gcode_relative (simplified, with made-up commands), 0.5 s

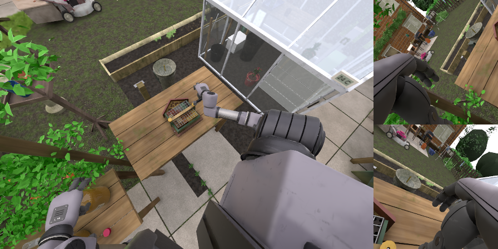R 381 -542 207, 18 -21 -96, 69 -67 28, 69, tips 15 5 124, 24 89 125, 5 89 125, -11 40 66, -27 38 59. L 480 200 422, 34 -2 -94, -63 74 -24, 72, tips 15 -4 124, 24 -90 126, 5 -90 125, -11 -40 66, -27 -38 59. Base. Head -60 69. Camera 188 -49 954, 18 -31 -93, -87 -50 0

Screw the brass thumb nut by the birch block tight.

T1 G91 G1 X-19.0 Y-51.0 Z13.2 A-4.8 B1.0 C12.6 S69.5
T2 G91 G1 X0.0 Y0.0 Z0.0 A0.0 B0.0 C0.0 S71.6
